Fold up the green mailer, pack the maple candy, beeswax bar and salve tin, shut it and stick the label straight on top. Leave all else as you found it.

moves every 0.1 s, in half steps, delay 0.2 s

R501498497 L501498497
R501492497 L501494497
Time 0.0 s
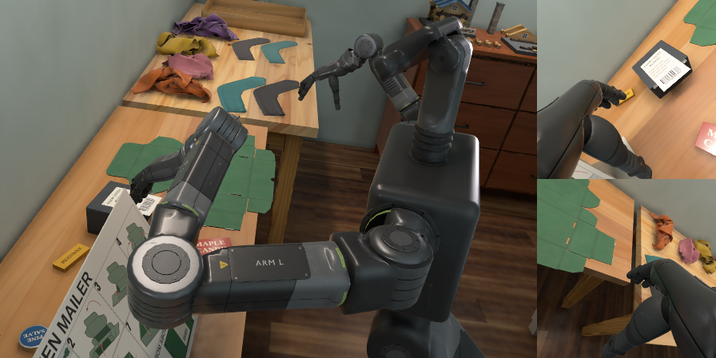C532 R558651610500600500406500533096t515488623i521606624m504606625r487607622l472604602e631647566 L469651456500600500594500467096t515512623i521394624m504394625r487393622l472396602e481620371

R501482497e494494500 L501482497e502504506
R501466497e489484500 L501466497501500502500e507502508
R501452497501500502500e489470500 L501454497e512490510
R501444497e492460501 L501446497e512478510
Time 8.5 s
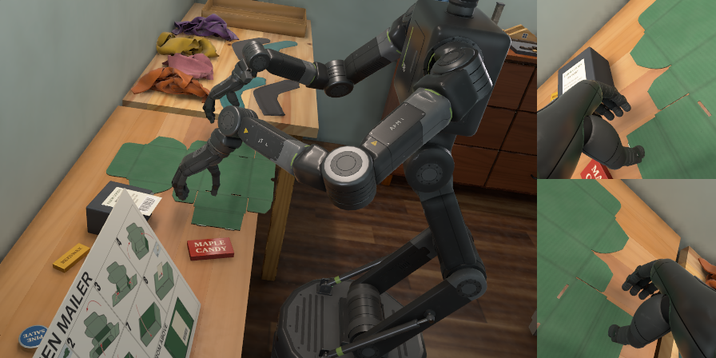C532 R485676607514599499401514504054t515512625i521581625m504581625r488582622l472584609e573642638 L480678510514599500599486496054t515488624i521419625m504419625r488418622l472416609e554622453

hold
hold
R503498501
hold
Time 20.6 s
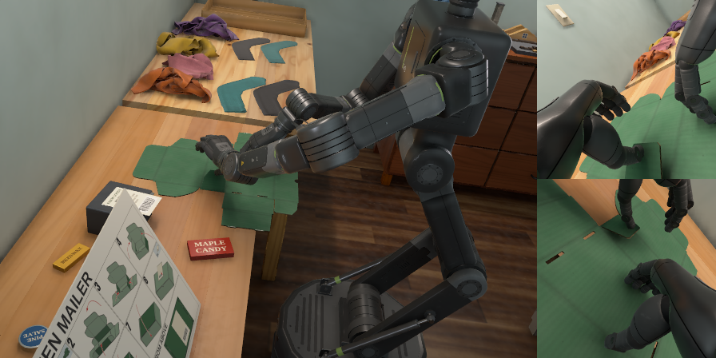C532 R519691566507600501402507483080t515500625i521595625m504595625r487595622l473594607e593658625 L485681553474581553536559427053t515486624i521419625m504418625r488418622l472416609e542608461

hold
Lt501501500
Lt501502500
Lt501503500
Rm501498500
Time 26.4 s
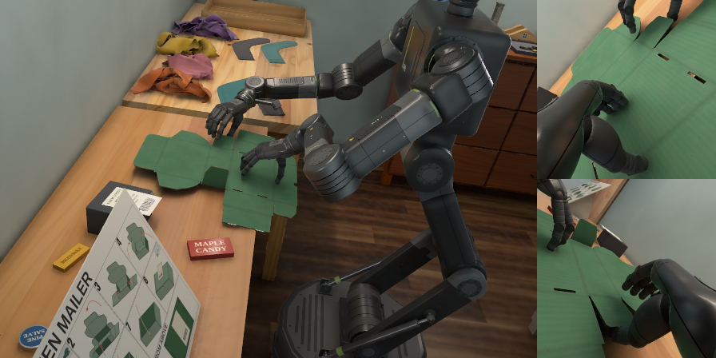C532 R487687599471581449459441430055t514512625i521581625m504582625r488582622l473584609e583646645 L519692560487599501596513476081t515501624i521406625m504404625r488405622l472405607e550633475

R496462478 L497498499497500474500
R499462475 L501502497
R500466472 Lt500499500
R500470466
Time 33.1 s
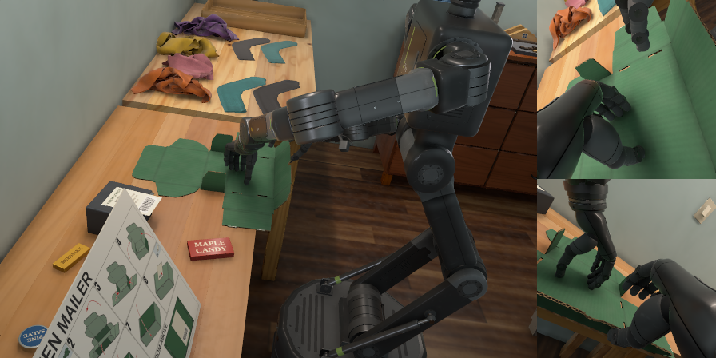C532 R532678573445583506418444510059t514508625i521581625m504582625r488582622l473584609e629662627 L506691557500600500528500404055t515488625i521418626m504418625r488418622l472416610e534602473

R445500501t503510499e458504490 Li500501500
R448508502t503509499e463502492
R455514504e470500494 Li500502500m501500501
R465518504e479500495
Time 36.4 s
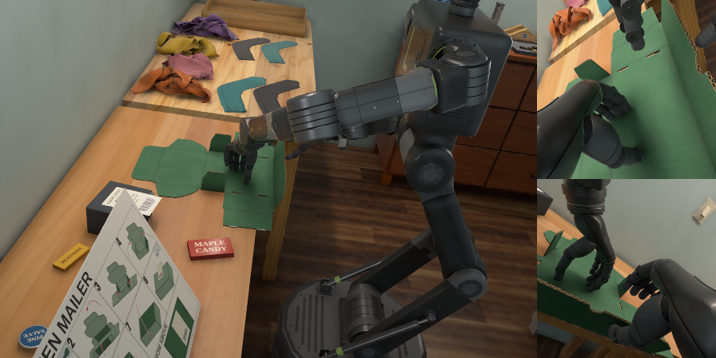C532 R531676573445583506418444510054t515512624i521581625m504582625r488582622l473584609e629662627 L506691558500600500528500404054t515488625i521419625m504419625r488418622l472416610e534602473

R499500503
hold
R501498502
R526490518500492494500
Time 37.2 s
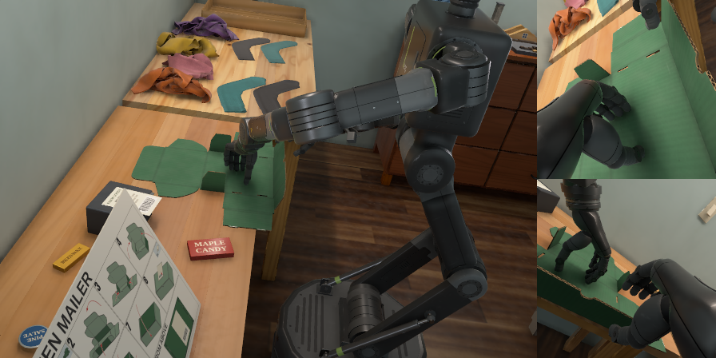C532 R539674578450586503414450504054t515513624i521581625m504582625r488582622l473584609e633659634 L506691557500600500528500404054t515487625i521419625m504418625r488418622l472416610e534602473

R524514604503474480500
R511528605502478482500 Lt502496500
R505540588501482487500e490398600
R500564551502488493500
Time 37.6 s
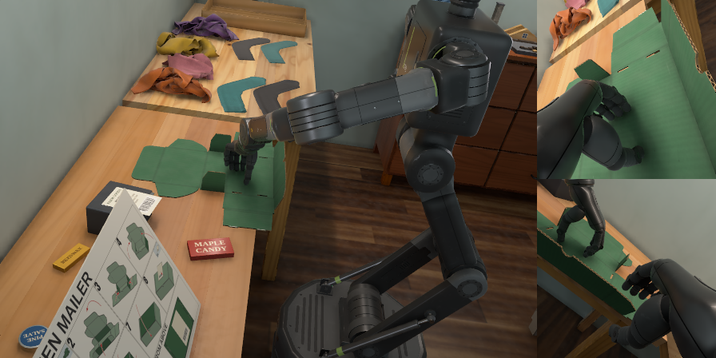C532 R547675597463593496408462488054t515513624i521581625m504582625r488582622l473584609e636644661 L506691558499600501528501404054t515488624i521419625m504419625r488418622l472416610e534602472

R494584519499492498500
R484570497
R477542496501498502500
R464510496
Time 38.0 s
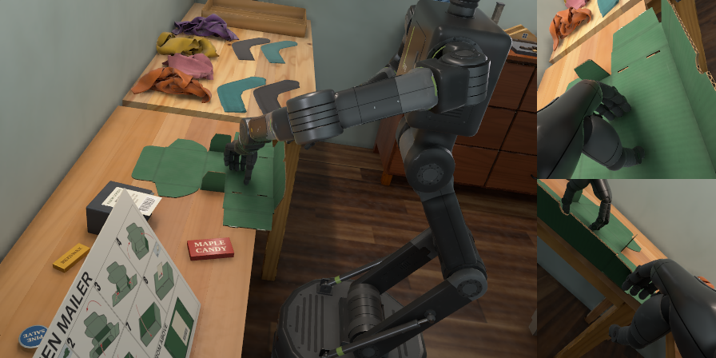C532 R547689606467594493408466481054t515513624i521581625m504582625r488582622l473584609e636632672 L506691558499600501528501404054t515488624i521419625m504419625r488418622l472416610e534602472

R457492499 Lt502495501
R451480499
R451480495
R455482487
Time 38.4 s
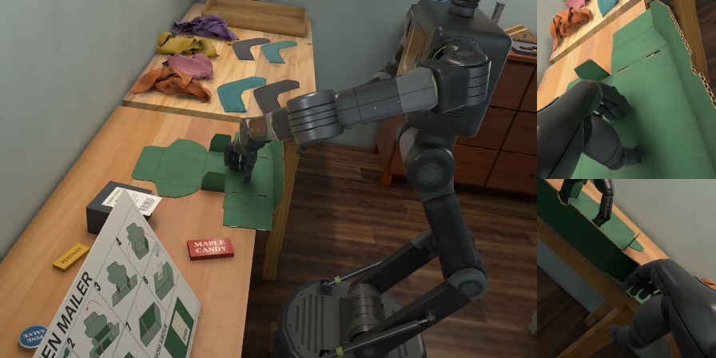C532 R540691605466594493408466480054t515513624i521581625m504581625r488582622l473584609e632636670 L506691558499600500528500404054t515488624i521419625m504419625r488418622l472416610e534602472

R460486479
R466486472
R470488464
R478490457i500502500e469524475 Lt502495500m500500501
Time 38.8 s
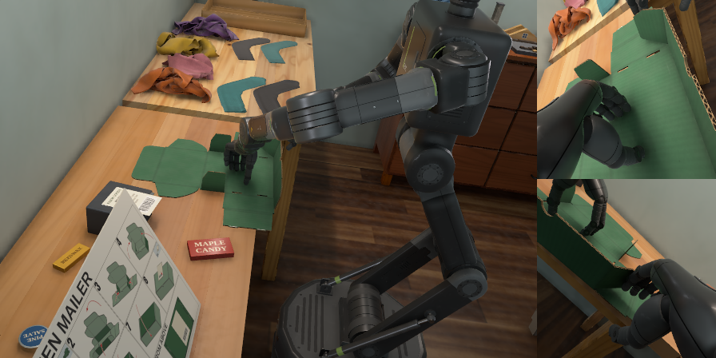C532 R532688603466594493408466480053t515513624i521580625m504581625r488582622l473584609e625639668 L506691558500600500528500404054t515488625i521419625m504419625r488418622l472416610e534602473

R487494454
R498498454
R504502454i500502500 Lt502495499
R512506457 Lm500499501
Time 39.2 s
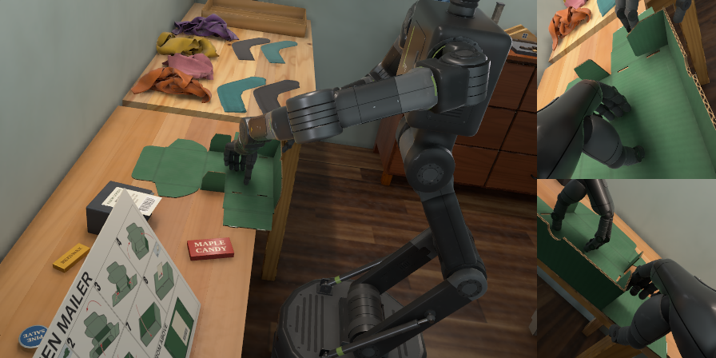C532 R528686594466594493408466480054t515513624i521581625m504581625r488582622l473584609e619644663 L506691558500600500528500404054t515488625i521419625m504419625r488418622l472416610e534602473

R521508460
R530510467
R534512472
R523510483i501499500
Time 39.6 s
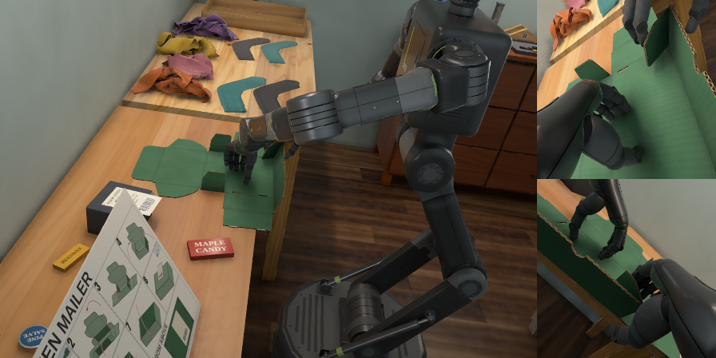C532 R531687586466594493408466480055t515513624i521583625m504581625r488582622l473584609e619649657 L506691558499600501528501404054t515488624i521419625m504419625r488418622l472416610e534602472

R511504494
Ri501498500
Ri500498500
Ri500497500 Lt501496501
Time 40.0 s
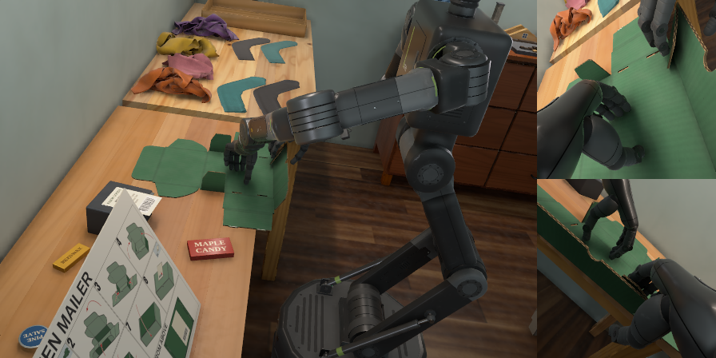C532 R536689583466594493408466480055t515513624i521583625m504581625r488582622l473584609e623651654 L506691558499600501528501404053t515487624i521419625m504419625r488418622l472416610e534602472

hold
R484494508
R467488521 Lm500499500
R459486534 Lt501497500
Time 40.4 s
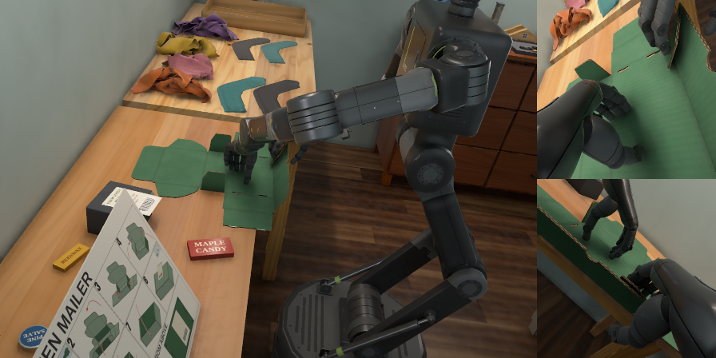C532 R536689583466594493408466480054t515513624i521582625m504581625r488582622l473584609e623651654 L506691558499600500528501404053t515487625i521419625m504419626r488418622l472416610e534602472

R467490544e479474536
R481494552e490468542
R491496557i500501500e503464544 Lt501498500
R499498556e514464542
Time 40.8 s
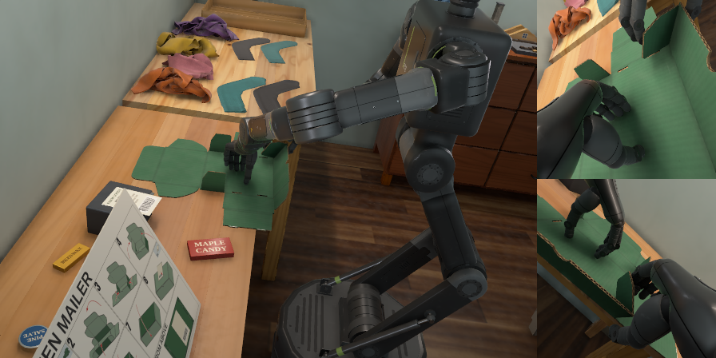C532 R529687591466594493408466480053t515513624i521580625m504581625r488582622l473584609e619648658 L506691558500600500528500404053t515487625i521419625m504419625r488418622l472416610e534602473

R503500554e517464539 Lm499499501
R504502539e512474527
hold
Lt501498500
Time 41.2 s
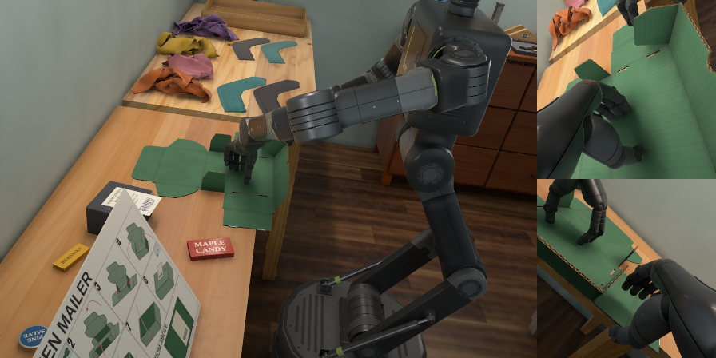C532 R529686602466594493408466480054t515513624i521581625m504581625r488582622l473584609e620640667 L506691558500600500528500404053t515487625i521419625m504419625r488418622l472416610e534602473

Lm500498501
R497498499
R502480499500498496500t500496500i500504500m500504500r500504500l500504500
R515436499504494482500t500490500i500510500m500510500r500509500l500506499
R522406496508488469500t500485500i500515500m500514500r500514500l500510498
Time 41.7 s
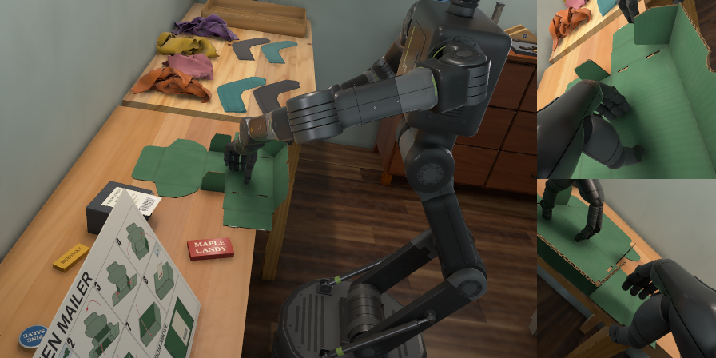C532 R529687603466594493408466480054t515513624i521581625m504581625r488582622l473584609e621639668 L506691558500600500528500404053t515487624i521419625m504419625r488418622l472416610e534602473

R519412493509480467500 Lm500497500
R503440484508472471500 L504508488
R482464470509462478500l500504499 L505490473t501498500
R466476455509454484500 L504470458500498500500t501500500
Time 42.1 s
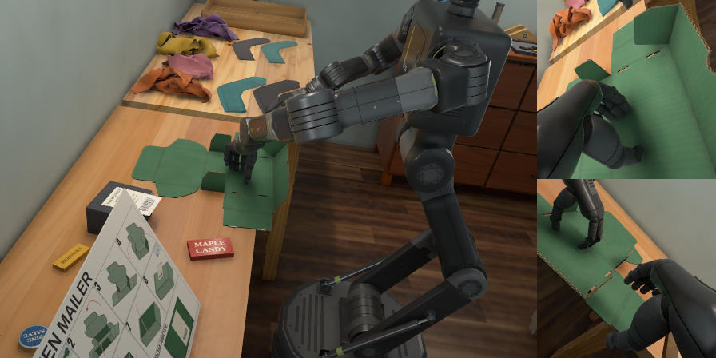C532 R533673602482598495406481473080t515500624i521595626m504594626r487595622l473594607e612630675 L506691558500600500528500404053t515487624i521419625m504419625r488418622l472416610e534602472

R455482438508446486500 L502448448500496500500t500502500m500501500
R454486428507442489500 L509438443500490500500t499502500m500502500
R456490422505442492500 L516430434500480500500t499502500
R460498421505442496500 L525428431500468500500
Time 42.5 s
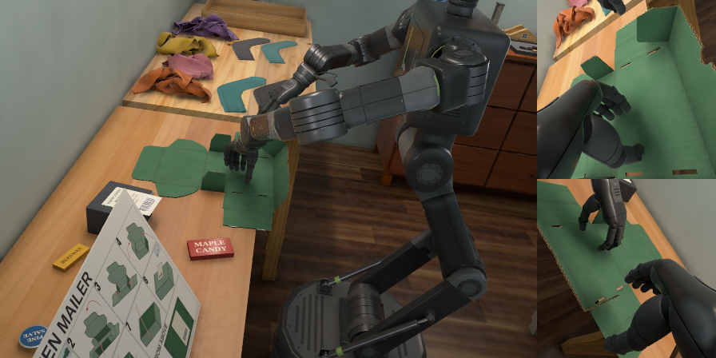C532 R528667595496600498417496444084t515497624i521597625m504596625r487597622l473596607e595627673 L506686551500600500529500404053t516486624i521418625m504416625r488418622l472416610e536598465

R462512416505440496500 L532428426500456500500m500501500
R468530420504444499500 L542442429500448500500
R477546438502456499500 L548466435502446499500
R486560458500472500500 L556490445503448503500
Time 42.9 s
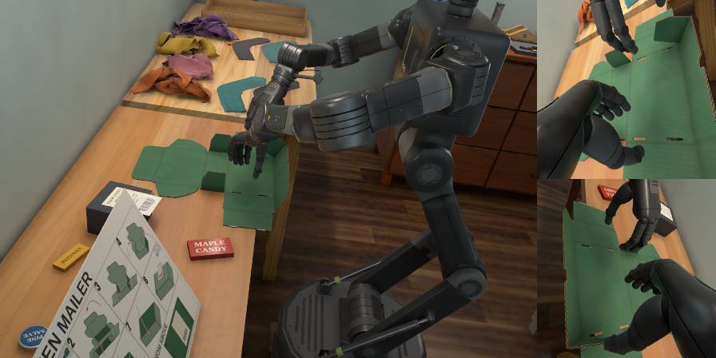C532 R519667579501600502446502416084t515497624i521597625m504596625r487597622l473596607e576628661 L511673537500600500548500412054t515487624i521418625m504418625r488418622l472416610e545592448

R492572478500484500500 L567502451507448506500
R496576489501490502500 L577504461509448512500e566540458
R500570496 L585506470510448515500e555546475
R502556499 L589514486510452520500e540562494
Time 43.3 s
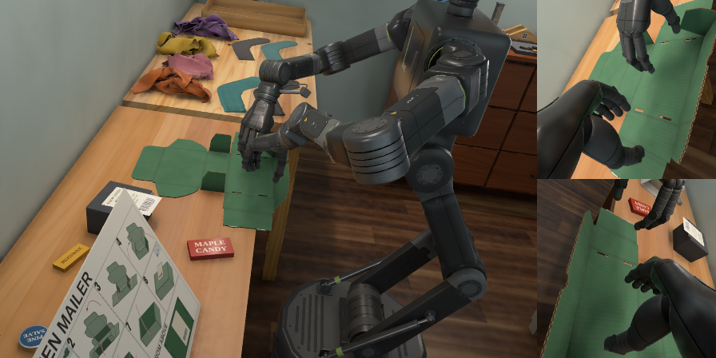C532 R515679569502600503467504406084t515497624i521597625m504596625r487597622l473596607e569631651 L521669525497600502576504435054t515487624i521418625m504418625r488418622l472416610e560598435

R501544502 L597530496509454524500e533590513
R501530504 L598544504510460528500e531606531
R501518504 L580558509510470526500
Rm499503501 L552570508505480519500
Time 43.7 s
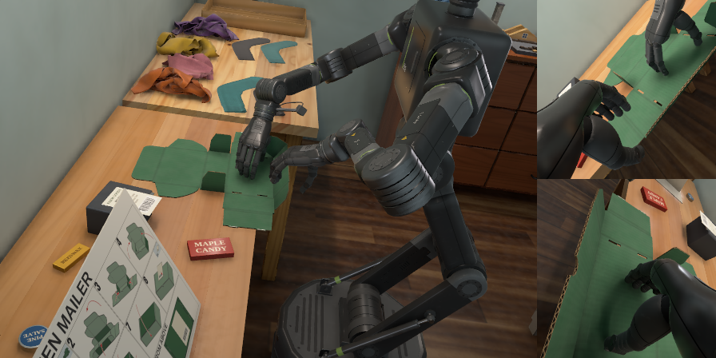C532 R515691568501600503469503405084t515497624i521597625m504595625r487597622l473596607e570635648 L538672521482598506592519465054t515487624i521418625m504419625r488418622l472416610e569610432

Ri500499500 L515586507502492510500
L490590508500500506500e503536525
Rm499503502 L472562504e491514516
Rm499504502 L467526504500502500500
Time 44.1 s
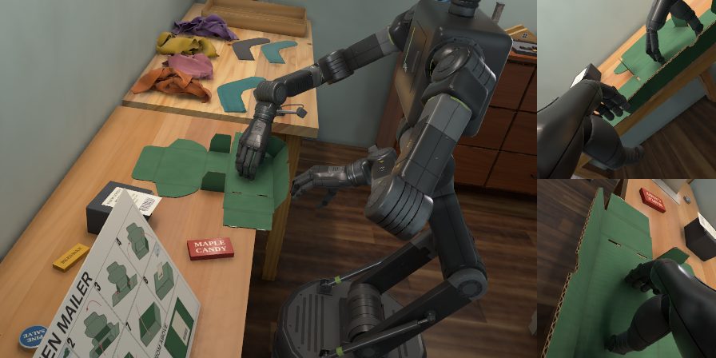C532 R515692568499600501469501405084t515497624i521597625m504595624r487597622l473596607e571636648 L549685522467594507592533481054t515487624i521418625m504419625r488418622l472416610e575627439

L460494502
Rm499505502 L458480501
Rm499506502 L456474503
L458476507
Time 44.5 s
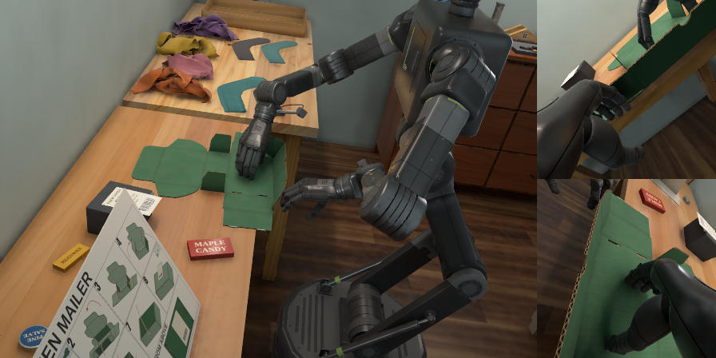C532 R515692568499600501469501405083t515497624i521596625m504594625r487597622l473596607e571636648 L543693523466594507592535480054t515487624i521418625m504419625r488418622l472416610e573628441

L459478515
Rm499507501 L462480525e472496517
L470484533m500499500e469502525
L473486538
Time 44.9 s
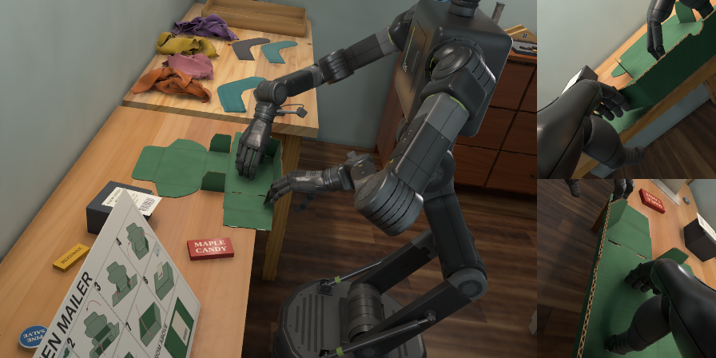C532 R515691568499600501469501405083t515497624i521596625m504594625r487597622l473596607e571636648 L536688524466594507592534480053t515487624i521418625m504420625r488418622l472416610e570625441

Rm499508501 L484490542
L492494546
L500500547i501498500
Rm498509501 L506504545
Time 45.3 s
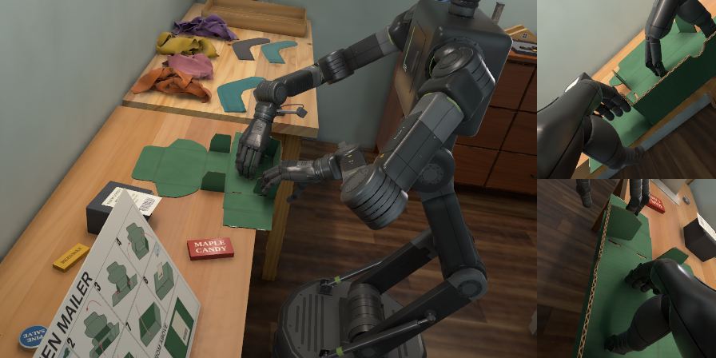C532 R515692568499600501469501405084t515497624i521596625m504595625r487597622l473596607e571636648 L530685531466594507592534480053t515488624i521420625m504418625r488418622l472416610e564627446

L515508541e489526540
L522512537e492526537
L528516530e499526532
Rm498509501 L530518523
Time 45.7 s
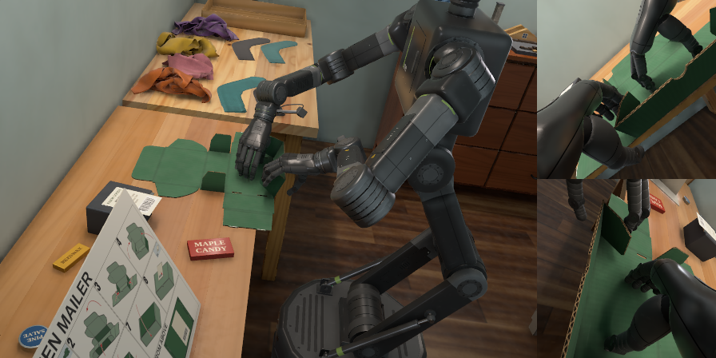C532 R515692568499600501469500405084t515497624i521596625m504595625r487597622l473596607e571636648 L531685539466594507592534481054t515488624i521418625m504418625r488418622l472416610e562632454

L519510512
Rm498509501 L508504504i500501500
Rm498510501
Li500502500
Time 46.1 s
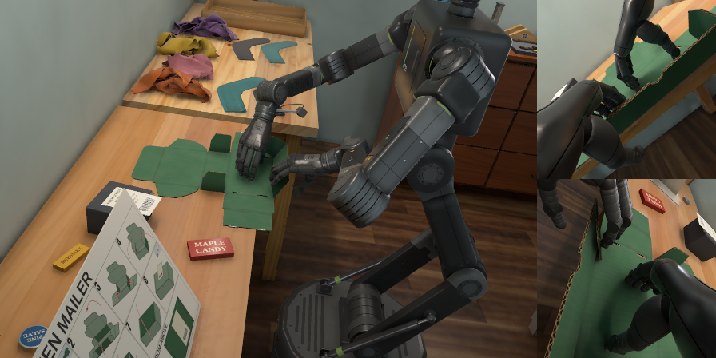C532 R515692568499600501469500405084t515497624i521596625m504596625r487597622l473596607e571636648 L537689545466594507592534480055t515488624i521417625m504418625r488418622l472416610e562637460

L497500499
hold
Li500502500
hold
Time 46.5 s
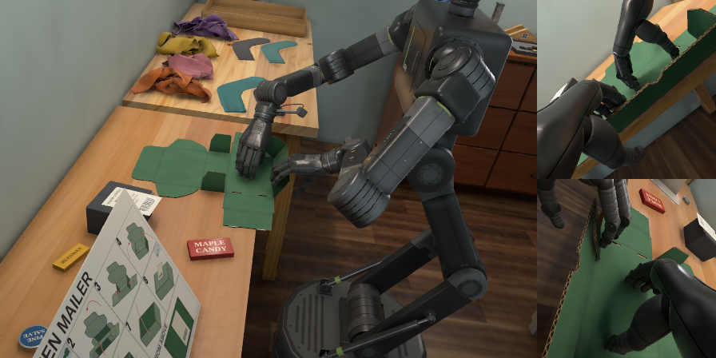C532 R515692568499600501469500405084t515497624i521596625m504596625r487597622l473596607e572636648 L537689545466594507592534480054t515488624i521418625m504418625r488418622l472416610e562637460

Rm498510501
hold
hold
L496502495
Rm498511501
Li499502500
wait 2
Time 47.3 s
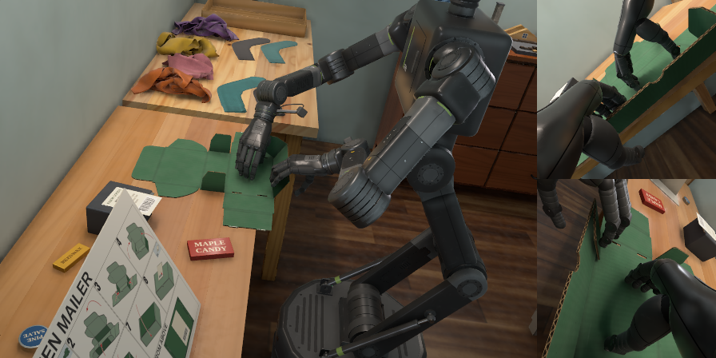C532 R515691568499600501469500405084t515497624i521596625m504596625r487597622l473596607e572636648 L537689544466594507592534480054t515488624i521419625m504418625r488418622l472416610e562636459

hold
Rm497511500 L495500498
L481492488
L466484477i501501500
L463480463
L470484454
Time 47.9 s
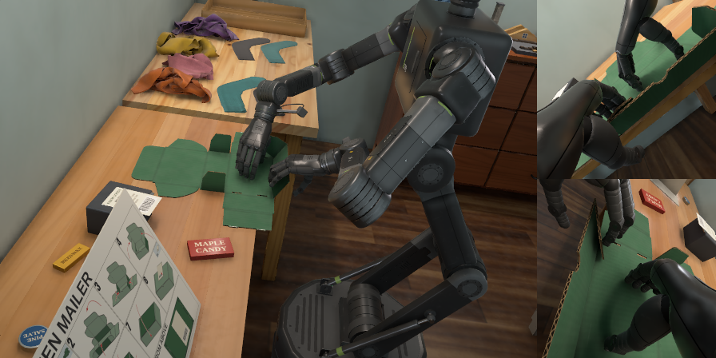C532 R515691568499600501469500405084t515497624i521596625m504596625r487597622l473596607e572636648 L534688543466594507592535480053t515488624i520420625m504418625r488418622l472416610e562636458

L482492447i500499500e508464452
L492498443e514464452
L497500441e522466451
Rm499509500 L501502444e526470454
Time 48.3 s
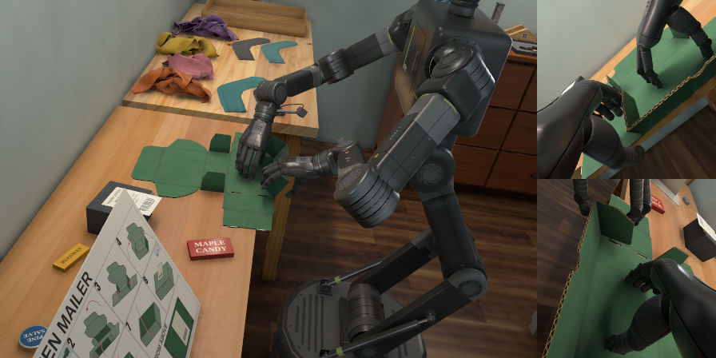C532 R515692568499600501469500405085t515497624i521596625m503598625r487597622l473596607e572636648 L530685534466594507592534480054t515488624i521419625m504418625r488418622l472416610e563629450

Rm499508500 L502502465
hold
Rm499508501
Rm499507501 L498500501
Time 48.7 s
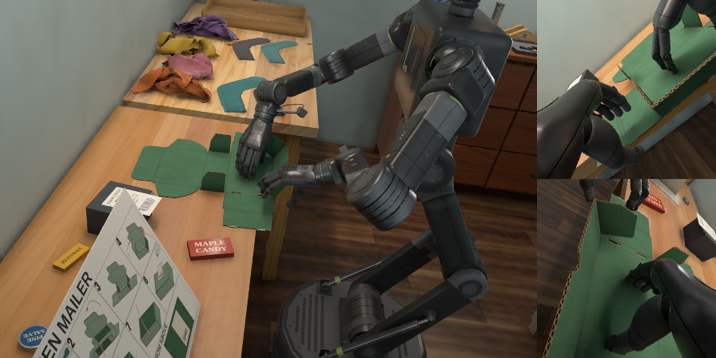C532 R515692568499600501469500405085t515497624i521596625m503598625r488597622l473596607e572636648 L530686525466594507592534480054t515488624i521419625m504418625r488418622l472416610e567623441

hold
L500500477501496508500
Rm499506501 L502500435503492520500
L504506409505488530500
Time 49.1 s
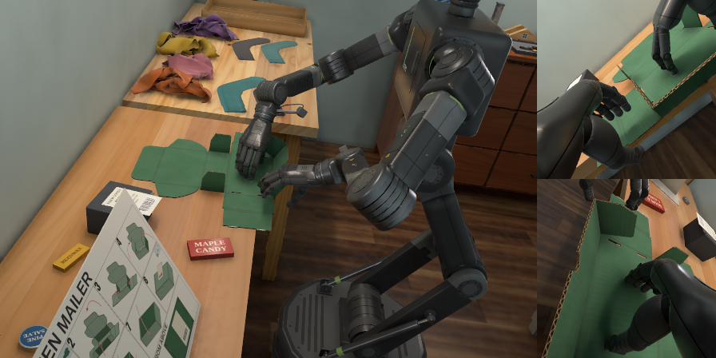C532 R515692568499600501469500405085t515497624i521596625m504598625r487597622l473596606e572636648 L530686525466594507592535480054t515488624i521419625m504418625r488418622l472416610e567623441

L502518414506486534500e548494469
Rm499505501 L495530440506488532500e526512495
L482538462503490526500
L466534478502494516500
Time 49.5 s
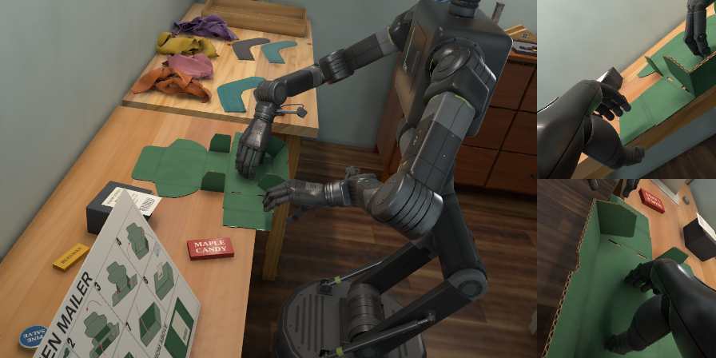C532 R515691568499600501469500405085t515497624i521596625m504598625r487597622l473596606e571636648 L530687509447585507584553489054t515488624i521419625m504418625r488418622l472416610e576621434

L452520490
L448506498
Rm499505501 L454500502
L468488501
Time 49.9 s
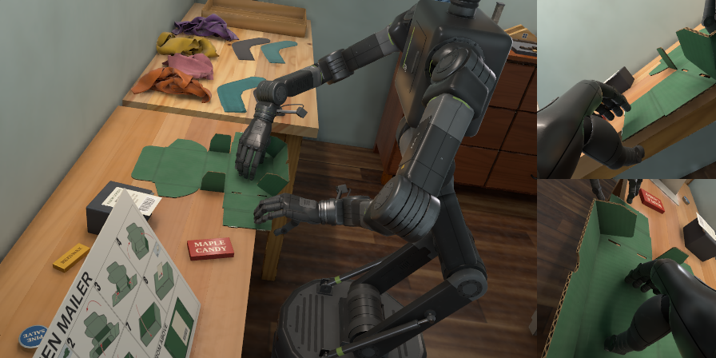C532 R515692568499600501469500405085t515497624i521596625m504597625r487597622l473596606e572636648 L523693505439579506578562493054t515488624i521419625m504418625r488418622l472416610e577625436

L481464501
Rm499505501 L492448501e495474487
L498444505e495474487
Rm499504501 L496446508e496476489
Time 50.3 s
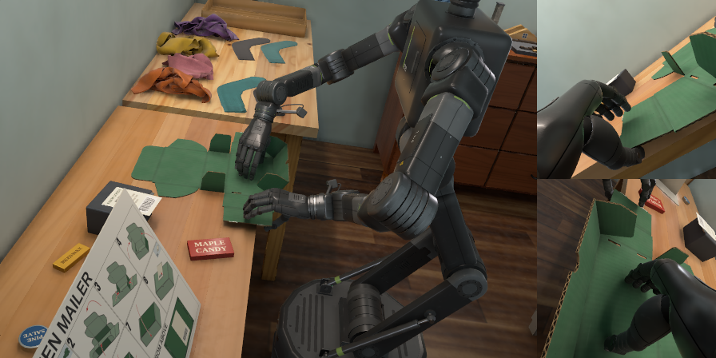C532 R515692568499600501469500405085t515497624i521596625m504597625r487597622l473596606e571636648 L518689505439579506579561493055t515489624i521419625m504418625r488418622l472416610e575623436

L497446514
L498446518
L498448522t500498500
L497452527
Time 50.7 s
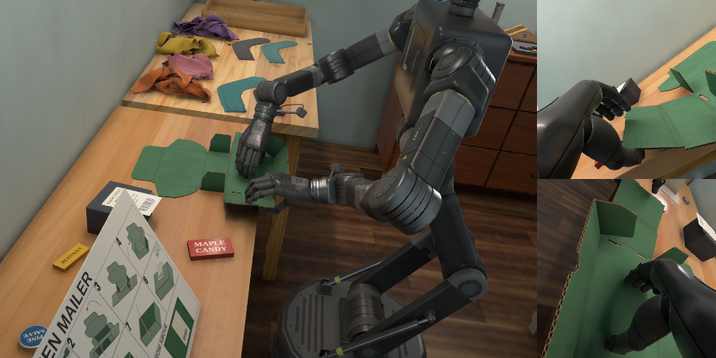C532 R515692568499600501469500405085t515497624i521596625m504597625r487597622l473596606e571636648 L518678507439579506579561493055t515489624i521419625m504418625r488418622l472416610e575618433

L497454533t500497500
L499458537
Rm500504501 L498460539
Rm500504502 L499464543e471512526
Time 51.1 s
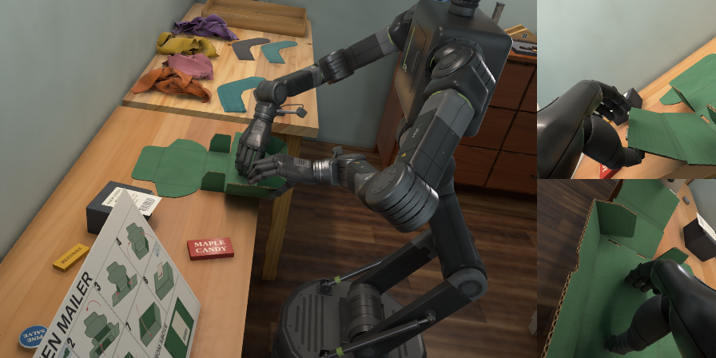C532 R515692568499600501469500405085t515497624i521596625m504597625r487597622l473596606e571636648 L518668512439579506579561493055t515488624i521419625m504418625r488418622l472416610e573617434

Rm500503502 L500468545t501498500e467514532
L499472549
L497476550
L498482552
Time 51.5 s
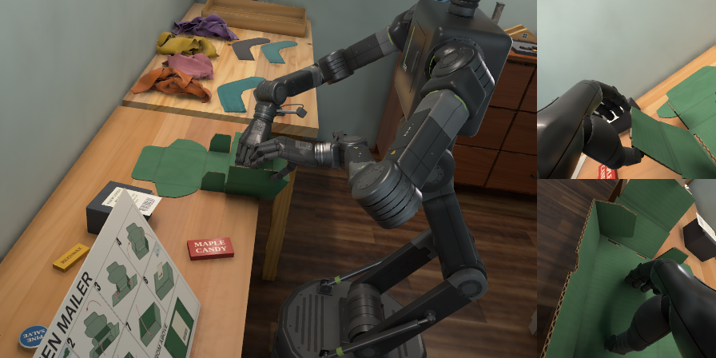C532 R515691568499600501469500405084t515497624i521596625m504597626r487597622l473596606e571636648 L518661521439579506579561493053t514487624i521419625m504418625r488418622l472416610e568619438

L501486553
Rm499504501 L501490553e470526552
L499494554e470524556
L497498544t502500500
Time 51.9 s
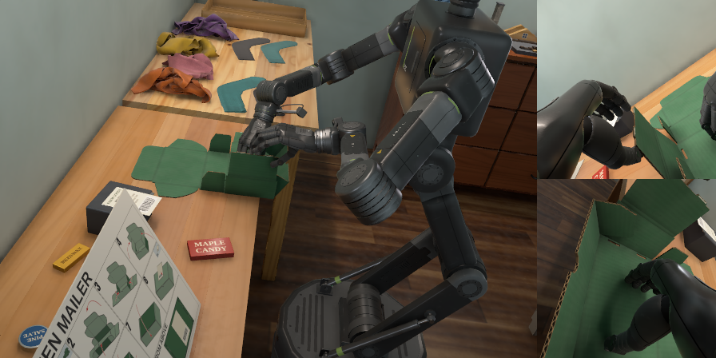C532 R515691568499600501469500405084t515497624i521596625m504596626r487597622l473596606e571636648 L518658531439579506579561493053t514487624i521419625m504418625r488418622l472416610e562625447

L498498524
L498500490t502501500
Rm499503501 L498504454
L498510432
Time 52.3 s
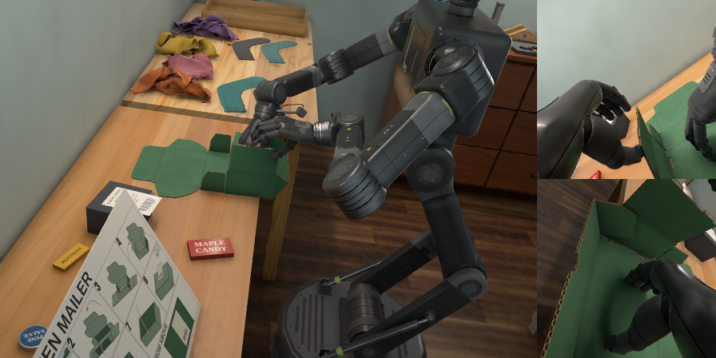C532 R515691568499600500469500405085t515497624i521596625m504597625r487597622l473596606e571636648 L518657538439579505579561493053t515487624i521419625m504418625r488418622l472416610e558629455

L500514425e537462433
L499522428t500501500e537462439
Rm499503501 L498530432e538466447
L498540437e540474457
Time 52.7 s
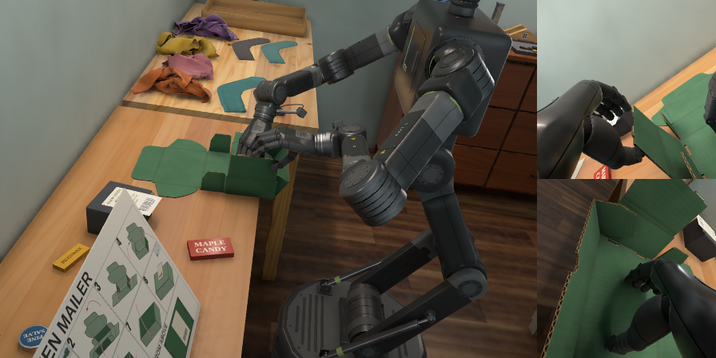C532 R515691568499600501469500405084t515497624i521596625m504597625r487597622l473596606e571636648 L518659525439579506579561493054t516487624i521419625m504418625r488418622l472416610e564623444

L497550441t499500500e536480465
L500554449e530488476
L504550460
L521540471
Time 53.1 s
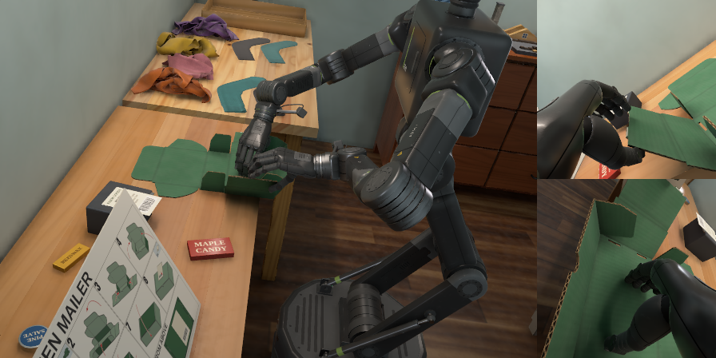C532 R515691568499600501469500405085t515497624i521596625m504597625r487597622l473596606e571636648 L517668513439579506579561493054t515488624i521419625m504418625r488418622l472416610e571618435

L549530482
L554518490
L533508496
Rm500502501
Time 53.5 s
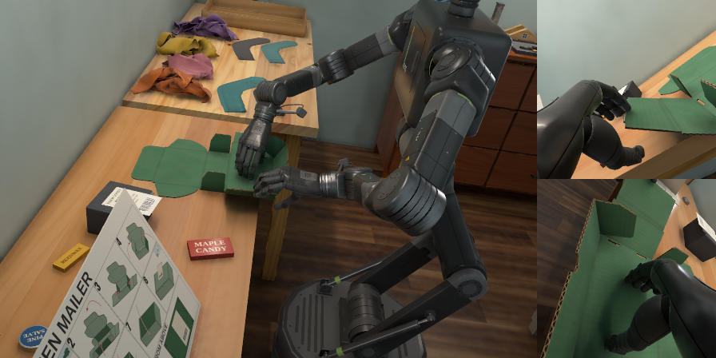C532 R515692568499600501469500405084t515497624i521596625m504597625r487597622l473596606e571636648 L524676507439579506579561493054t515488624i521419625m504418625r488418622l472416610e576618432

Rm500502501
hold
hold
hold
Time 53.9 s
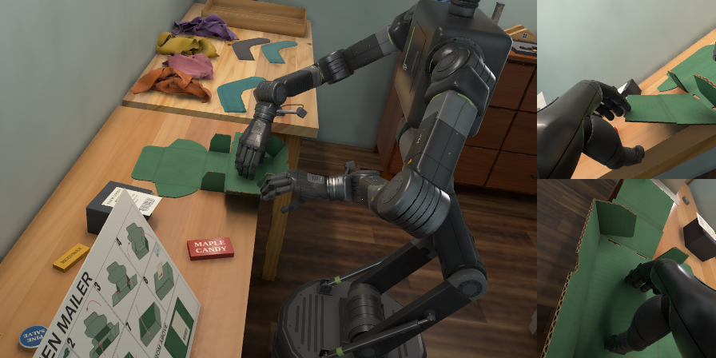C532 R515692568499600501469500405085t515497624i521596625m504597625r487597622l473596606e571636648 L527676507439579506579561493054t515488624i521419625m504418625r488418622l472416610e578618432

L499500503
hold
L499500503
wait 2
L500468487498502477500t500494500i500506500m500506500r500506500l500504500
L504442475494504455500t500489500i500511500m500511500r500511500l500509500
L501432478493510447500t500499500i500502500m500502500r500506500l500506499
